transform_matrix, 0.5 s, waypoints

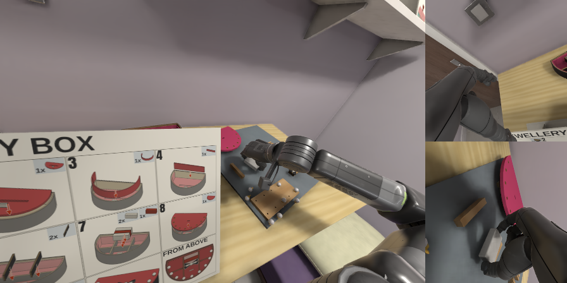R 403 -477 33, 9 -52 -85, 99 16 0, 36, tips 16 13 125, 15 83 126, 6 44 67, -10 41 60, -21 40 54. L 510 84 405, 0 0 -100, -100 0 0, 96, tips 15 12 123, 23 -106 124, 6 -106 125, -10 -40 66, -21 -39 60. Base. Head -38 22. Camera 229 -60 389, 57 -57 -59, -59 -78 19
right matrix: -0.138 0.987 0.087 0.403 0.837 0.163 -0.522 -0.477 -0.530 0.000 -0.848 0.033; gripper: 0.036; thumb: 0.016 0.013 0.125; index: 0.015 0.083 0.126; middle: 0.006 0.044 0.067; ring: -0.010 0.041 0.060; little: -0.021 0.040 0.054
left matrix: 0.000 -1.000 -0.003 0.510 -1.000 0.000 0.001 0.084 -0.001 0.003 -1.000 0.405; gripper: 0.096; thumb: 0.015 0.012 0.123; index: 0.023 -0.106 0.124; middle: 0.006 -0.106 0.125; ring: -0.010 -0.040 0.066; little: -0.021 -0.039 0.060
base: 0.000 0.000 0.000
head: -0.670 0.387

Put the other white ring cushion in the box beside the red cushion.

right matrix: -0.153 0.986 0.062 0.399 0.913 0.165 -0.372 -0.486 -0.377 0.000 -0.926 0.052; gripper: 0.019; thumb: 0.015 0.017 0.124; index: 0.016 0.077 0.125; ring: -0.010 0.042 0.059; little: -0.021 0.041 0.054
left matrix: 0.000 -1.000 -0.001 0.510 -1.000 0.000 0.000 0.084 0.000 0.001 -1.000 0.405; middle: 0.005 -0.106 0.125
